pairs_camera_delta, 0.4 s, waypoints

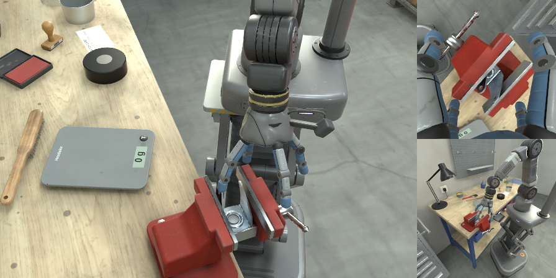R 93 63 718, 2 89 46, -94 17 -29, 126, tips 0 -73 123, 70 0 124, 0 75 122, -70 0 124. Camera 1631, 2 -69 -73

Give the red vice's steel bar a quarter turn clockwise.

position x=+95 y=+19 z=+7 rotation rx=+3.7 ry=-5.7 rz=+8.4 thumb thumb_x=+0 thumb_y=+0 thumb_z=+0 index index_x=+2 index_y=+0 index_z=+0 middle middle_x=+0 middle_y=-2 middle_z=+1 ring ring_x=-2 ring_y=+0 ring_z=+0
